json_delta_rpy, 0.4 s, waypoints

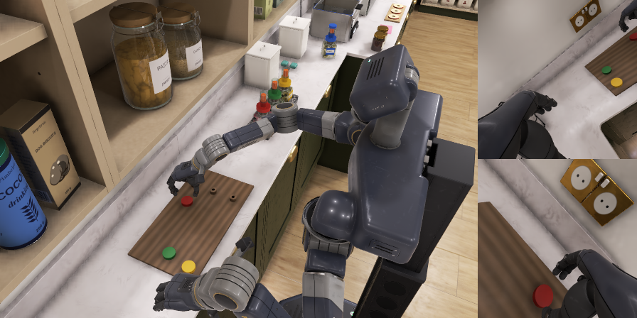R 593 45 66, 0 0 -100, 96 27 0, 53, tips 15 13 124, 24 81 125, 7 81 125, -10 40 66, -21 39 59. L 299 458 259, 0 0 -100, -100 0 0, 96, tips 15 12 123, 21 -106 124, 4 -106 125, -13 -107 122, -28 -104 102. Base. Camera 37 760 1047, 32 -66 -68, -90 -44 0

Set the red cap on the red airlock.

{"right": {"position": {"x": 0.3, "y": -2.8, "z": -35.6}, "thumb": {"thumb_x": 0.0, "thumb_y": -0.1, "thumb_z": 0.0}, "index": {"index_x": 0.0, "index_y": -0.2, "index_z": 0.0}, "ring": {"ring_x": -0.1, "ring_y": 0.3, "ring_z": -0.5}, "little": {"little_x": 0.3, "little_y": 0.0, "little_z": 0.0}}, "left": {"position": {"x": -0.2, "y": -0.2, "z": 0.2}}}
